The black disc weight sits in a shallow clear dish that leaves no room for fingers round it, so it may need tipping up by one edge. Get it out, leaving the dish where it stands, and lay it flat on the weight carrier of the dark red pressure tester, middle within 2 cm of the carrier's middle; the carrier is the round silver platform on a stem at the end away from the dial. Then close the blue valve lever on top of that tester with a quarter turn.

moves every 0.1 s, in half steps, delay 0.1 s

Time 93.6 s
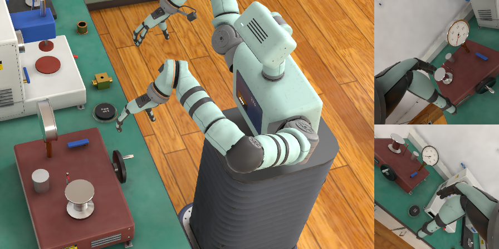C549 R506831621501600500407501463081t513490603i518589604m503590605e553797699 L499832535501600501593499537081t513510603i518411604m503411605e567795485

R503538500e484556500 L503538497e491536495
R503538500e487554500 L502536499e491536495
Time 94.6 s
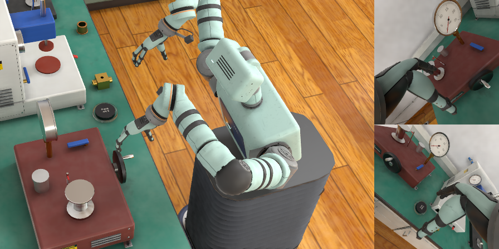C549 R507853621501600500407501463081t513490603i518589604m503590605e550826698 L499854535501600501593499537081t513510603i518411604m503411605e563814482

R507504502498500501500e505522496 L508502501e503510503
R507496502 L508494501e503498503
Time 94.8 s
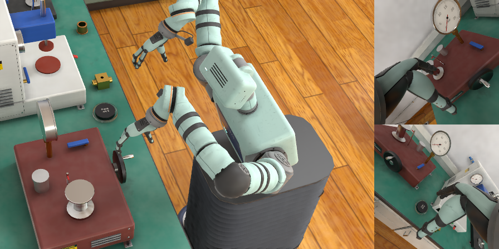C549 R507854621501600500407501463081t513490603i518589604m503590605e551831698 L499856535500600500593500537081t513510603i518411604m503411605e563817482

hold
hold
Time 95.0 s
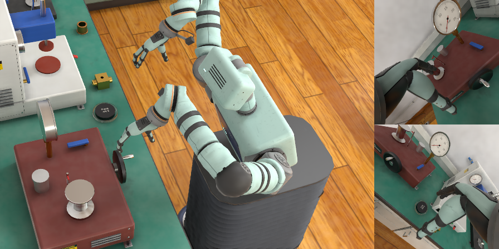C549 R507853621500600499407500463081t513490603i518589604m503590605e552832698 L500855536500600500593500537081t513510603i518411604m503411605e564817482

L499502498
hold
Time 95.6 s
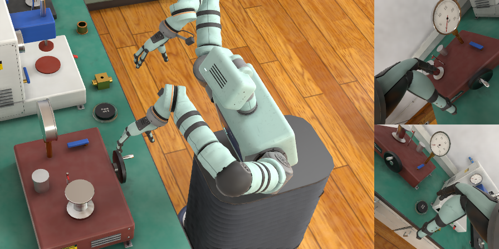C549 R507854621501600499407500463081t513490603i517589604m503578604e552832698 L500855536500600500593500537081t513510603i518411604m503411605e564817482

Ri497500500m502467462
Rm501487473
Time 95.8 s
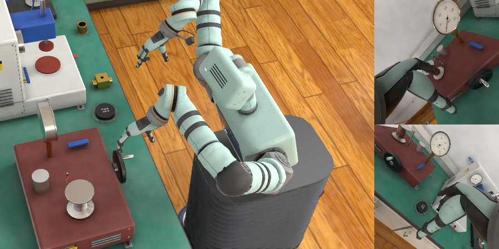C549 R507854621501600499407500463064t513490603i514589604m504543582e552832698 L500855536500600500593500537081t513510603i518411604m503411605e564817482

hold
Rm500500496
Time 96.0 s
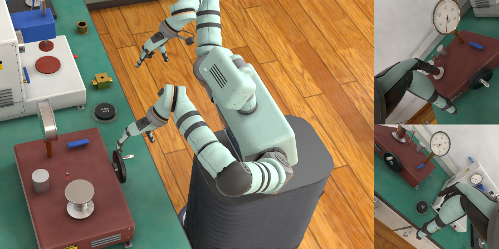C549 R507854621501600499407500463061t513490603i513589604m505537565e552832698 L500855536500600500593500537081t513510603i518411604m503411605e564817482

Rt500501500i500499500
R490506500t500506501i500494501 L507486489
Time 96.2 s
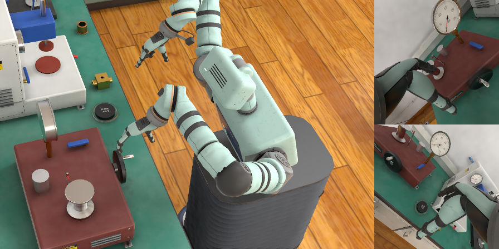C549 R507854621501600499407500463061t513490603i513589604m505537563e552832698 L500855536500600500593500537081t513510603i518411604m503411605e564817482

R472516500500498497500t500509501i500491501 L508470475
R452528498499494496500t500508501i500492501 L511450460
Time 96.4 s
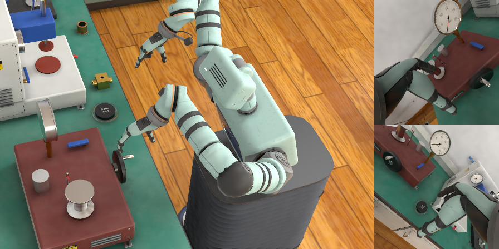C549 R505855621501600499407501463055t513493604i513584605m505537563e551832698 L500853534500600500593500537081t513510603i518411604m503411605e565817482

R435540496499494496500t500506500 L514434445
R425550496498492494500t500506501i500493501m500500499 L516424438
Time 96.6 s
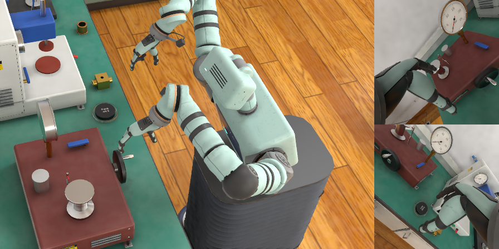C549 R499859621504600499408503461047t513499605i513579605m505537563e548833698 L501847529500600500593500537081t513510603i518411604m503411605e568816480

R421560497499492493500t500501500i500499500 L516422438
R425568499499492493500 L518422439
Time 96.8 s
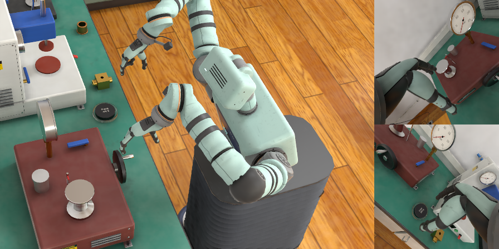C549 R490865621507600498410506458042t513502605i513576606m505537562e542834697 L503839522500600500593500537081t513510603i518411604m503411605e572816477

R430574500499492496500 L516424438
R440580499499496498500m500500501 L516424438
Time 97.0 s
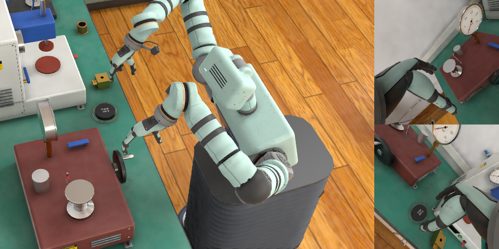C549 R482874620511599498411509455044t513501605i513577605m505537562e535837697 L504830515500600500593500537081t513510603i518411604m503411605e576815476

R450586499 L519424438
R460584499 L519422438
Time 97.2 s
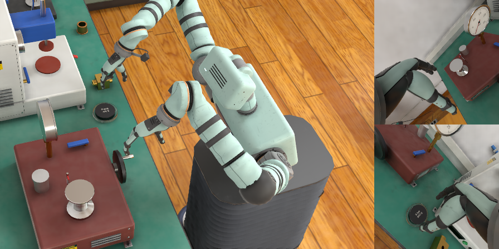C549 R475883620512599498412510454044t513501605i513578605m505537562e530840696 L506822508500600501593499537081t513510603i518411604m503411605e578814475

R473578499 L518424439
R484566500 L515436449
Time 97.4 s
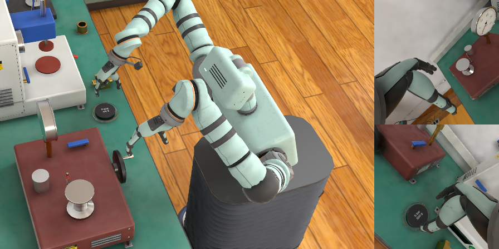C549 R471893620512599498412509454045t513500605i513578605m505537563e526843696 L508813501500600501593499537081t513510603i518411604m503411605e580813476

R490552500 L513452461
R496530501 L510472477
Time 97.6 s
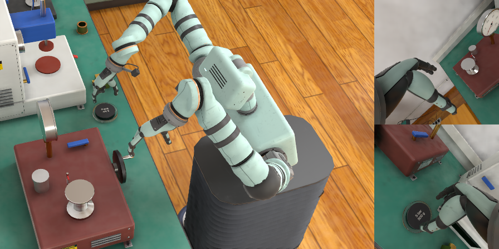C549 R469900620511599498412509454045t513500605i513578605m505537563e524846696 L509807496500600501593499537081t513510603i518411604m503411605e581811477

L504488492
R503498500
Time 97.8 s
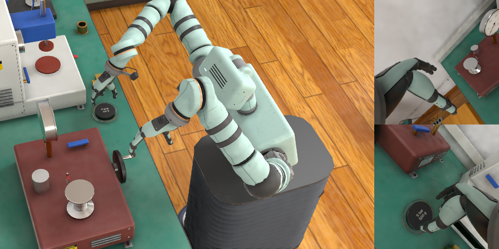C549 R469903620511599498412509454045t513500605i513578605m505537563e523847696 L509805494500600500593500537081t513510603i518411604m503411605e581811478

hold
hold
hold
